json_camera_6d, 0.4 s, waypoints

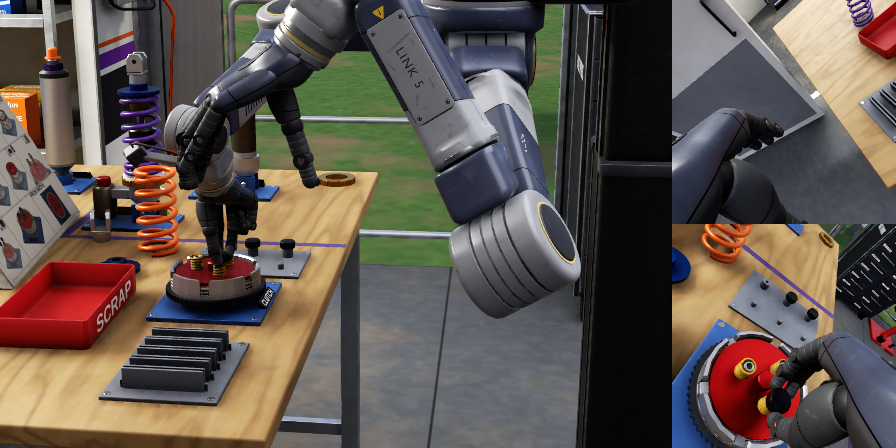R -171 44 1647, 1 96 30, 21 -29 93, 18, tips 13 29 124, 24 63 125, 6 63 124, -10 40 60, -21 40 54. L -84 -49 1121, 1 96 29, 99 3 -14, 96, tips 15 12 123, 21 -106 124, 4 -106 125, -13 -107 122, -28 -104 102. Base. Camera 603, -1 -96 -29
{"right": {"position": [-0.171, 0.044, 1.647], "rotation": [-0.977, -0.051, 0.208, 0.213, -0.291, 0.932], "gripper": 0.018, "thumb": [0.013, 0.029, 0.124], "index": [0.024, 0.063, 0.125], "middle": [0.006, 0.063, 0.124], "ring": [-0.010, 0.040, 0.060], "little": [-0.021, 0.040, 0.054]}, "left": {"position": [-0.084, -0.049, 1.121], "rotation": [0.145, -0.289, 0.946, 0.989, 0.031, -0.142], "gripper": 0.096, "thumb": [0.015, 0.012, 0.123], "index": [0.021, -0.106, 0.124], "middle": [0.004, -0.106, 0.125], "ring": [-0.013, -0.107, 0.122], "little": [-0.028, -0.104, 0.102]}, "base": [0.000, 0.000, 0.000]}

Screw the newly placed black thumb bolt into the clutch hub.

{"right": {"position": [-0.172, 0.043, 1.647], "rotation": [-0.974, 0.073, -0.215, -0.227, -0.287, 0.931], "gripper": 0.026, "thumb": [0.012, 0.026, 0.124], "index": [0.024, 0.066, 0.125], "middle": [0.006, 0.067, 0.125], "ring": [-0.010, 0.040, 0.061], "little": [-0.021, 0.040, 0.054]}, "left": {"position": [-0.084, -0.049, 1.121], "rotation": [0.145, -0.288, 0.946, 0.989, 0.032, -0.142], "gripper": 0.096, "thumb": [0.015, 0.012, 0.123], "index": [0.021, -0.106, 0.124], "middle": [0.004, -0.106, 0.125], "ring": [-0.013, -0.107, 0.122], "little": [-0.028, -0.104, 0.102]}, "base": [0.000, 0.000, 0.000]}
